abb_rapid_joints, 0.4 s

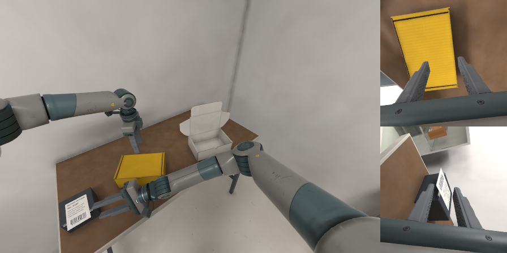R joints 67 4 -112 92 -135 -7 129, 418 318 103, -16 96 -24, 31 28 91, 40. L joints 95 33 -106 84 -84 77 -39, 688 213 172, 0 0 -100, 100 2 0, 60. Torso joints 815. Base. Camera 144 -5 703, 79 -6 -61, -8 -100 0
T_ROB_R: MoveAbsJ [67.1,4.3,-111.7,91.8,-134.6,-7.3,128.8], vmax, fine, tool0;
T_ROB_R: g_MoveTo 40.2;
T_ROB_L: MoveAbsJ [95.3,32.6,-106.3,84.2,-84.2,77.0,-38.6], vmax, fine, tool0;
T_ROB_L: g_MoveTo 60.1;
Set_torso [814.9];
Set_base [0.0,0.0,0.0];

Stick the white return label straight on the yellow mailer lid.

T_ROB_R: MoveAbsJ [66.3,2.2,-114.1,87.9,-133.7,-14.5,130.3], vmax, fine, tool0;
Set_base [0.1,0.0,0.0];
